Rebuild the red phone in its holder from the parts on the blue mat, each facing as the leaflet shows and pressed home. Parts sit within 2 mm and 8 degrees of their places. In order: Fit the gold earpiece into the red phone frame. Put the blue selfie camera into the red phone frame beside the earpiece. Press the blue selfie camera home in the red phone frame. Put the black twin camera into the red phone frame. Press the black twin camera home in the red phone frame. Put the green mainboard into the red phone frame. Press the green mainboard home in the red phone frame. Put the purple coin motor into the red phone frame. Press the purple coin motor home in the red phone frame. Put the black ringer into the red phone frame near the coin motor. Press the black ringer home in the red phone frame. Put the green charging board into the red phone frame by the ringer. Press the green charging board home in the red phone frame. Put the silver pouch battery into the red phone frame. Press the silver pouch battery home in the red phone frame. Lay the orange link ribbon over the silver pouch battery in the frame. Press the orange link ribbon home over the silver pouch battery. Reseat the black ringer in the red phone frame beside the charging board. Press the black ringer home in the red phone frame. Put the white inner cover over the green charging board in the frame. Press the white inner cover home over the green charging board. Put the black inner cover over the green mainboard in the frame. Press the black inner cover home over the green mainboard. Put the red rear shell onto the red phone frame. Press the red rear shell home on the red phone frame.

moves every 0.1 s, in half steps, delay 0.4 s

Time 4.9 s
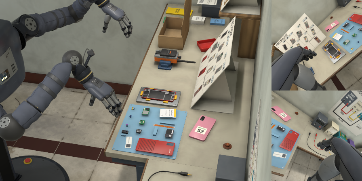C537 R460768579500600500592500461096t515488623i521606624m504606625r487607622l472604602e383755539 L466761702500600500408500539096t515512623i521394624m504394625r487393622l472396602e411766762

hold
R500496500 L500496500
R500484500e500484500 L500484500e500484500
R500466500e500466500 L500468500e500468500
R498452499e500456500 L498452499e500456500
R498446499e502452501 L498444499e504450497
R498448499e502452501 L498448499e503450499
R500456500e500456500 L500458500e500456500
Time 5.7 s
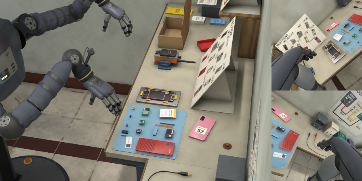C537 R460764579500600500592500461096t515488623i521606624m504606625r487607622l472604602e383751539 L466757702500600500408500539096t515512623i521394624m504394625r487393622l472396602e412762762

R500460500e500458500 L500460500e500458500
R500462500e500460500 L500460500e500460500
R500462500e500462500 L500460500e500460500
R500462500e500462500 L500460500e500460500
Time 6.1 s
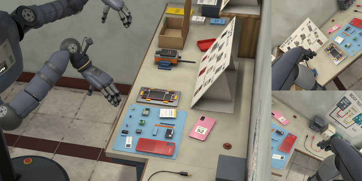C537 R460753578500600500592500461096t515488623i521606624m504606625r487607622l472604602e383741540 L466746702500600500408500539096t515512623i521394624m504394625r487393622l472396602e412752762

R500464500e500464500 L500464500e498464499
R500476500e496470498 L500476500e495472502
hold
hold
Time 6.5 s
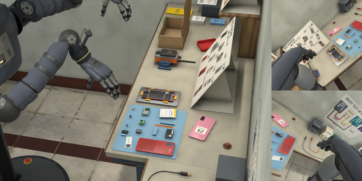C537 R460744578500600500592500461096t515488623i521606624m504606625r487607622l472604602e383732540 L466738702500600500408500539096t515512623i521394624m504394625r487393622l472396602e412743762

hold
hold
hold
B502500501
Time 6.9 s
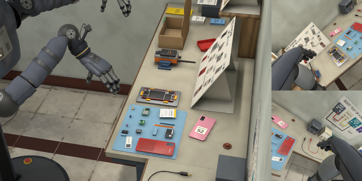C537 R460742579500600500592500461096t515488623i521606624m504606625r487607622l472604602e383729539 L466735702500600500408500539096t515512623i521394624m504394625r487393622l472396602e411740762

B510500504
B523500510
B537501517
R511506497 B549501523
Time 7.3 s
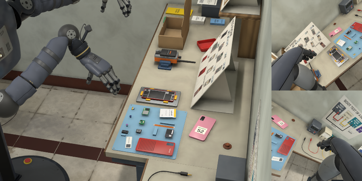C537 R460742579500600500592500461096t515488623i521606624m504606625r487607622l472604602e383729539 L466735702500600500408500539096t515512623i521394624m504394625r487393622l472396602e412740762

L510504498 B557501525
R506502501 B560501527
B560502528
L496498503 B556502526
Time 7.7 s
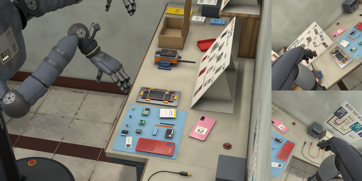C537 R476741580500600500594500466096t515488623i521606624m504606625r487607622l472604602e401729537 L476734703500600500406500534096t515512623i521394624m504394625r487393622l472396602e420740760

B549501521
B538501515
R495496497 L496498498 B525500511
L492496498
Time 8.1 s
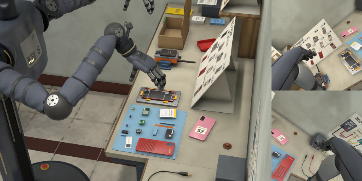C537 R509742584500600500597500474096t515488623i521606624m504606625r487607622l472604602e435728535 L498735707500600500403500526096t515512623i521394624m504394625r487393622l472396602e434740759

hold
hold
R493498501
hold
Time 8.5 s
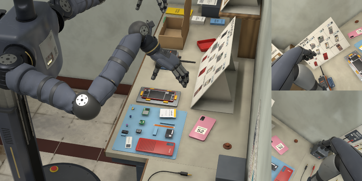C537 R520742585499600500597501477096t515488623i521606624m504606625r487607622l472604602e449728534 L506735708499600500403499523096t515512623i521394624m504394625r487393622l472396602e442740758

hold
hold
hold
hold
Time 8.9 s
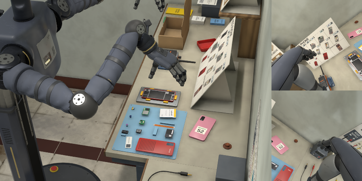C537 R518741585500600500597500477096t515488623i521606624m504606625r487607622l472604602e449728534 L504734708500600500403500523096t515512623i521394624m504394625r487393622l472396602e441740758

hold
hold
Li499500500m500507500r500502500
Li497500500m500533494r500520501l501508504
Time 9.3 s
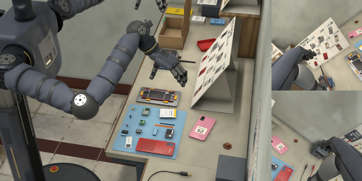C537 R518741585500600500597500477096t515488623i521606624m504606625r487607622l472604602e449728534 L504734708500600500403500523096t515512623i521394624m504394625r487393622l472396602e441740758

Li495500500m501555473r501551487l503537506
Lm502549457r502561457l507561486
Li497500500m502525462r502539448l506551460
Lm501507480r502513465l504524457
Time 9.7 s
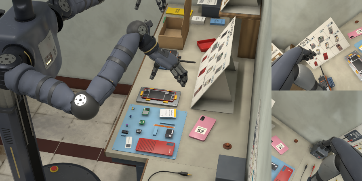C537 R518742585500600500597500477096t515488623i521606624m504606625r487607622l472604602e449728534 L505735708500600500403500523096t515512623i520394624m504407625r487400622l472398603e441740758

Lm500502493r501501489l500504474
Lm500501495r500500498l500499489
R498500499 L500500500500502500500t500496501i500508501m500500496r500499496
R492500494 L499508497500510500500t500488501i500516500e487494507
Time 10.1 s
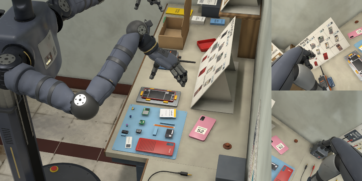C537 R518741585500600500597500477096t515488623i521606624m504606625r487607622l472604602e449728534 L505735708500600500403500523072t515512623i515395624m506456580r490460572l479462571e441740758

R486500488 L501518494500518500500t500487501i500515496e477492513
R476500481 L501526485500526500500t500489498i500514487e486506506
R468500476 L503530477500530500500t500490493i501512484
R463500471 L505536469500532500500t500488485i501510489
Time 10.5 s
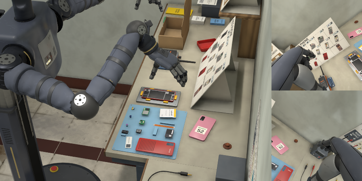C537 R518742585500600500597500477096t515488623i521606624m504606625r487607622l472604602e448729533 L505735708500600500404500526061t515507624i515405625m506457574r490459567l479461560e440739759

R461500468 L505538464500532500500t500490485i501510495
R459500467 L505540462500532500500t501489489i501509499
R458500468e467494460 L505538462500532500500t501489496i501512500
R458500468e461482454 L506536463500532500500t501490499i500505500
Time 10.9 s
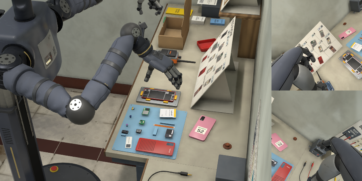C537 R511742580500600500597500477096t515488623i521606624m504606625r487607622l472604602e444730528 L505742703500600500411500546035t516490617i516423609m506456574r490459566l479461560e439742758

R459498467e461486459 L506536463498532499500t501491500i501505500
R459498467 L505536462498532499500t501493500i501504500
R459500467 L505538462500532500500t500494500i500502500
R458500468 L507538461500532500500t500498497i501508496m500500499r500500498l500500499
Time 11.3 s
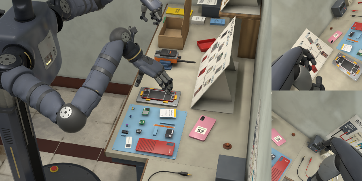C537 R503742573500600500597500477096t515488623i521606624m504606625r487607622l472604602e437729519 L507750695500600500425499566016t517476607i517435608m506457574r490459566l479461560e442748755

R459500467 L507536461500532500500t500501500i500501500m501500500r500501500
R459500467 L506536463500530500500t500499500m500500501
R459500467 L506538463500530500500t501494498i501505498m500500499r500500499
R458500468 L505538462500532500500t502484492i503515491m500500497r500500497l500500498
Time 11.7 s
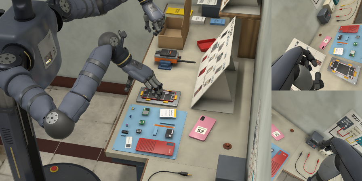C537 R493741566500600500597500477096t515488623i521606624m504606625r487607622l472604602e429730512 L508758687500600500443500582006t517468606i518439607m506457574r490459566l479461560e446754750

R458500468 L505538462498532499500t500500501i499498501m500500501r500499500l500500501
R458500468 L505538464498532499500m500500502r500500501
R459498467 L505538464500532500500
R459500467 L505540464500532500500
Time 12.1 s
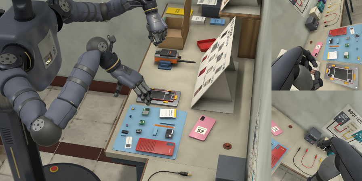C537 R483742558500600500597500477096t515488623i521606624m504606625r487607622l472604602e419730505 L509767678500600500467500594000t518460602i520448603m506457572r490460564l478461558e451759744

R459500467 L504542466500532500500i500499500
R458500468 L505542469501532498500
R460498469 L506542472501530498500
R463500471 L502538479500530500500
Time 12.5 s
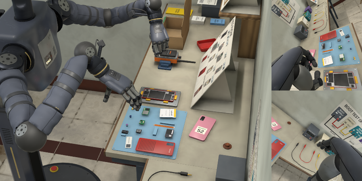C537 R475741552500600500597500477096t515488623i521606624m504606625r487607622l472604602e408730500 L510775671500600500487500599004t517466606i518439608m506457574r490460566l478461560e455763737

R467500473 L500532487500530500500
R472500480 L502524492500524500500
R482498488 L502516496500518500500
R490500493 L500508500500510500500
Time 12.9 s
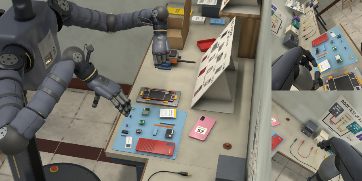C537 R467741545500600500597500477096t515488623i521606624m504606625r487607622l472604602e395729496 L511784665500600500511500599004t517467607i518439608m506457574r490460566l478461560e459766730

hold
hold
hold
L496514498t500504500i499497500
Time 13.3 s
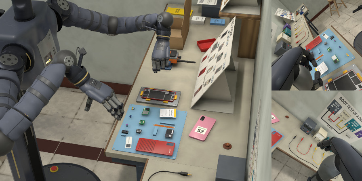C537 R462741542500600500597500477096t515488623i521606624m504606625r487607622l472604602e388727495 L511788664500600500525500597004t517467607i518439608m506457574r490460566l478461560e461766728

L489532494
L477552488
L465564481i500499500
L452576475
L444582470
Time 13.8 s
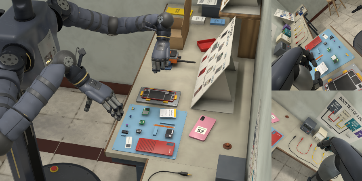C537 R462741542500600500597500477096t515488623i521606624m504606625r487607622l472604602e388727495 L510791663500600500525500597008t517470607i518437608m506457574r490460566l478461560e459768728

L438586467
L440584468
L447574472
L459562478
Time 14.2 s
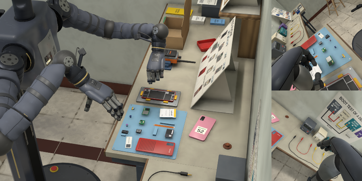C537 R462741542500600500597500477096t515488623i521606624m504606625r487607622l472604602e388727495 L501807658500600500525500597009t517471607i518436608m506457574r490460566l478461560e451775729

L473548483
L485534490
L493516496
L497504501
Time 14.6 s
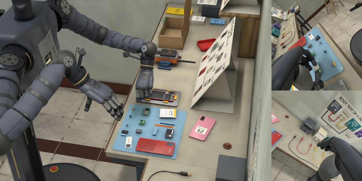C537 R462741542500600500597500477096t515488623i521606624m504606625r487607622l472604602e388727495 L491822653500600500525500597009t517471607i518436608m506457574r490460566l478461560e443781729

hold
hold
L484506505
L468514508
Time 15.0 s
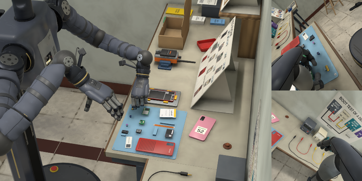C537 R462741542500600500597500477096t515488623i521606624m504606625r487607622l472604602e388727495 L488828651500600500525500597009t517471607i518436608m506457574r490460566l478461560e441783728

L471520507
L485520503498500499500
L493520501
L498518499
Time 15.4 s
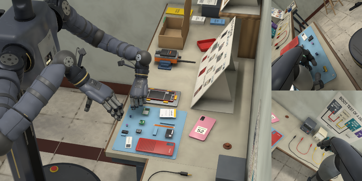C537 R463742542500600500597500477096t515488623i521606624m504606625r487607622l472604602e388727495 L483830652500600500525500597009t517471607i518436608m506457574r490460566l478461560e439783730

L500510500
hold
hold
L500500500
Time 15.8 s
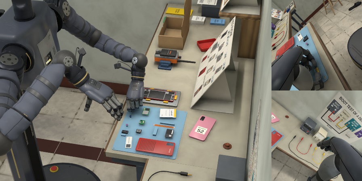C537 R462741542500600500597500477096t515488623i521606624m504606625r487607622l472604602e388727495 L482833652500600500525500597009t517471607i518436608m506457574r490460566l478461560e436784731

Lt500496500i500505500
Lt500495500
Li501505500
Lt500501499i500501499
Lt501499498i501503498m500500499r500500499l501500499
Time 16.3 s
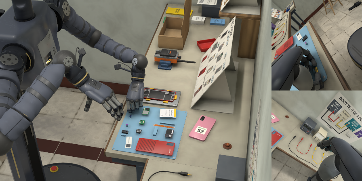C537 R462741542500600500597500477096t515488623i521606624m504606625r487607622l472604602e388727495 L482834652500600500525500597008t517470607i518437608m506457574r490460566l478461560e436784731

Lt501498498i501504498m500500497r500500497l501500497
hold
Lt500496498m500500497r500500497l501500497
Li500504498m500500497r500500497
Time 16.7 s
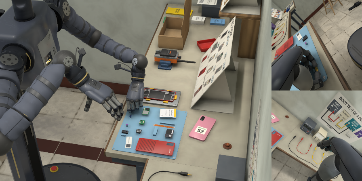C537 R462741542500600500597500477096t515488623i521606624m504606625r487607622l472604602e388727495 L482834652500600500525500597005t518468606i518440608m506457574r490460565l479461560e436784731

Lm500500497r500500497l500500498
Lm500500497r500500497l500500498
L500498500
L500488500i501505498m500500497r499499498l500499498
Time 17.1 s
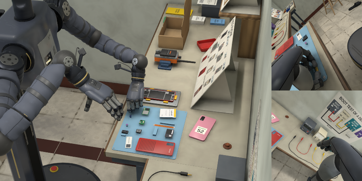C537 R462741542500600500597500477096t515488623i521606624m504606625r487607622l472604602e388727495 L482834652500600500525500597005t518468606i518440608m507457569r491460561l479461556e436784731

L502476501
L512468504e509498500
L525470509m500499499r500498499l500499499
L546474515499498502500
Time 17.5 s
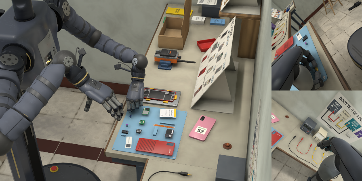C537 R462741542500600500597500477096t515488623i521606624m504606625r487607622l472604602e388727495 L482833652500600500525500597005t518468606i518440608m507457567r490460559l479460554e436784731

L567478522
L581484527
L589490529
L592494531
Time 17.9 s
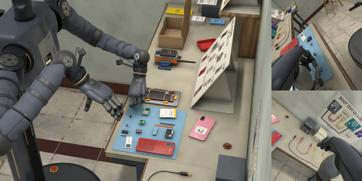C537 R462741542500600500597500477096t515488623i521606624m504606625r487607622l472604602e388728495 L488827654500600500524500597005t518468606i518440608m507456565r490458557l478459552e440783730

L592498531
L590504532
L586508530501498498500
L573510525
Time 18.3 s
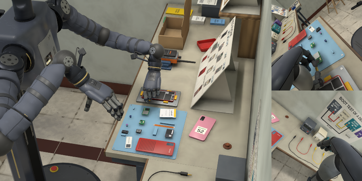C537 R462741542500600500597500477096t515488623i521606624m504606625r487607622l472604602e388728495 L506824660499600499524501597005t518468606i518440608m507456565r490458557l478459552e450779725

L558512519
L536514513
L519514508
hold
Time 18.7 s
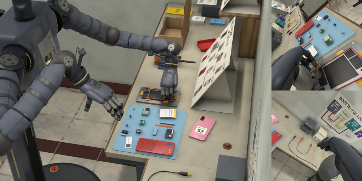C537 R463741542500600500597500477096t515488623i521606624m504606625r487607622l472604602e388728495 L524825666500600499523501597005t518468606i518440608m507456565r490458557l478459552e461774717

hold
L500500500
Lt499497499
hold
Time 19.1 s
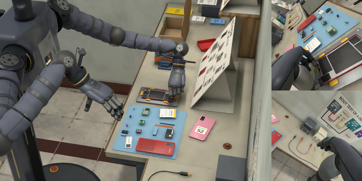C537 R463741542500600500597500477096t515488623i521606624m504606625r487607622l472604602e388728495 L530828668500600499523501597005t518468606i518440608m507456565r490458557l478459552e465772713

L500506500
L500510500
L500510500
L501506498
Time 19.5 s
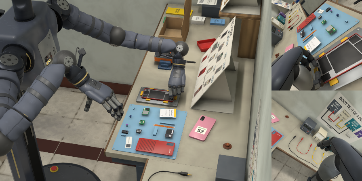C537 R462741542500600500597500477096t515488623i521606624m504606625r487607622l472604602e388728495 L530828668500600500523500597005t517468607i518440608m507456565r490458557l478459552e465772713

hold
hold
hold
hold
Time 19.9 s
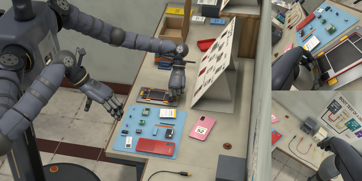C537 R462741542500600500597500477096t515488623i521606624m504606625r487607622l472604602e388728495 L530830668500600499523501597005t517468607i518440608m507456565r490458557l478459552e465773712

L497500501502498501500
hold
hold
hold
hold
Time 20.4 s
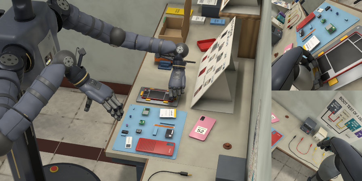C537 R462741542500600500597500477096t515488623i521606624m504606625r487607622l472604602e388728495 L530830668500600500523500597005t517468607i518440608m507456565r490458557l478459552e465773712

L500500500498498499500
hold
L500500500
hold
hold
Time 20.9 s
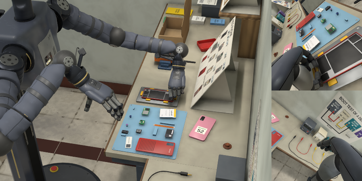C537 R462741542500600500597500477096t515488623i521606624m504606625r487607622l472604602e388728495 L530830668500600500522500598005t517468607i518440608m507456565r490458557l478459552e464773713

Lt500498499i500502499
Lt500499500i500501500
Lt500502500i500498500
Lt500503500i500497500
Li500496500m500500501r500500501l500500501
Lt500501500m500501505r500501504l501502503
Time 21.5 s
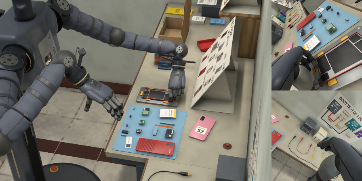C537 R462741542500600500597500477096t515488623i521606624m504606625r487607622l472604602e388728495 L530830668500600500521500598005t517468607i518440608m507456565r490458557l478459552e464773713

L500496500m500501507l501502503
L500488500m500500506l501502503
L500486500m500500504r500500502l500501503
Lm500500503r500500502l500500502
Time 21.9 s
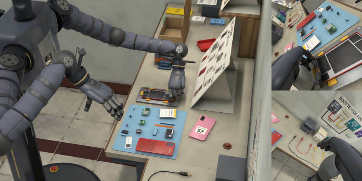C537 R462741542500600500597500477096t515488623i521606624m504606625r487607622l472604602e388728495 L530830668500600500521500598010t517471607i518436608m507456566r490458559l478460553e464773713

Lr500500502l500500502
Lr500500502
Lr500500502l500500502
L500502496502502501500r500500502
